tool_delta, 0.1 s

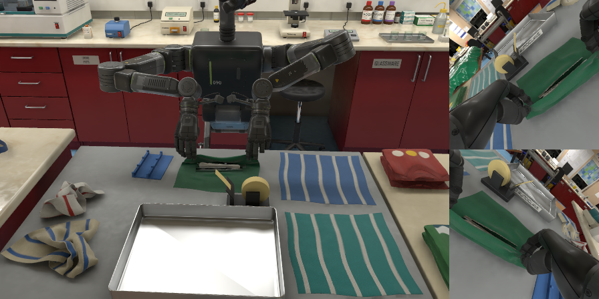R -111 674 1114, 0 100 1, -6 1 -100, 0, tips 13 49 120, 21 58 125, 5 55 125, -13 51 122, -27 53 110. L 94 672 1098, 0 100 0, 14 0 99, 0, tips 19 -46 123, 29 -52 125, 5 -48 122, -10 -43 56, -22 -42 51. Base. Camera 1520, 0 51 86, 100 0 0

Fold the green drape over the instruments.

R501500500500500499500t506524485i498480491m500491495r500500500l500500500 L501500500t501470483i490517492m499511494r500500500l501501500 B500500500
